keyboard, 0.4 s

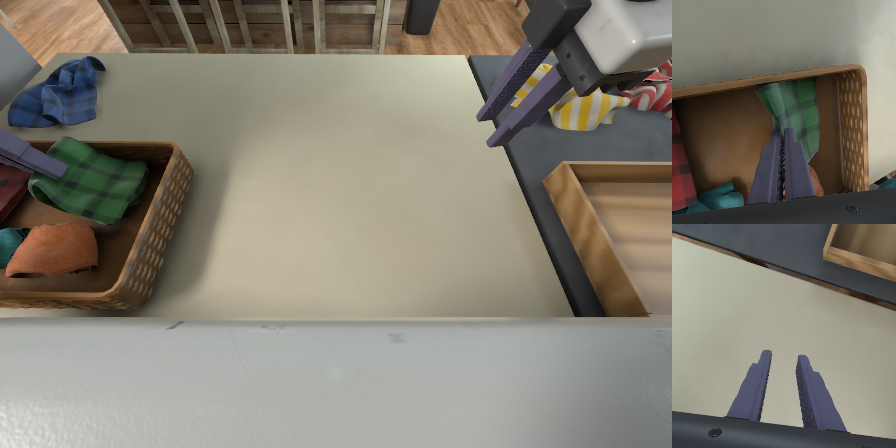R 209 239 289, 0 98 21, 17 21 -96, 30. L -406 291 258, 46 89 -1, 89 -46 1, 3. Base. Head 0 60. Camera 1145, 0 87 50, 100 0 0

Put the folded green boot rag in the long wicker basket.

L> a38 f24 l5 x1
